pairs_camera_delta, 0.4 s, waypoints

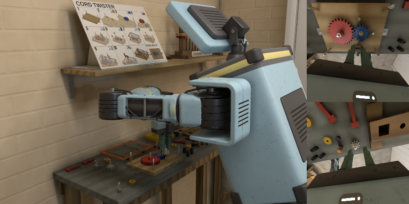R 268 150 1568, 2 98 21, 63 -17 76, 31. L 49 195 1325, 1 98 20, 78 -13 61, 19. Base. Camera 540, -1 -98 -21

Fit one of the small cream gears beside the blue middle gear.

R: position x=+0 y=+0 z=-1 rotation rx=-0.4 ry=+0.3 rz=+0.2 | L: position x=+2 y=+23 z=+7 rotation rx=+0.4 ry=+0.2 rz=+0.0 grip=-19 | base forward=+0 left=+0 turn_left=+0.0
